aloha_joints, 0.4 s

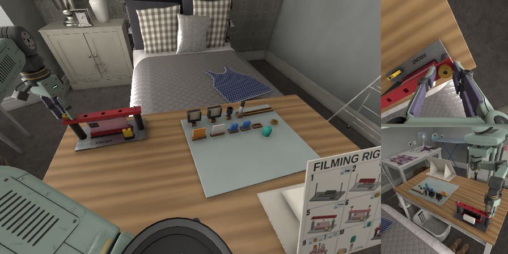R joints -64 109 92 59 73 97 -146, 764 346 147, 1 0 -100, 50 87 1, 37. Torso joints 600. Base. Head -12 46. Camera 235 -16 531, 68 -14 -72, -20 -98 0
[-1.108, 1.902, 1.611, 1.032, 1.267, 1.699, -2.556, 0.31, 0.600, 0.000, 0.000, 0.000, -0.202, 0.798]

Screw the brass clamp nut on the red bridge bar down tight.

[-1.108, 1.913, 1.632, 1.032, 1.249, 1.689, -2.818, 0.00, 0.600, 0.000, 0.000, 0.000, -0.203, 0.798]
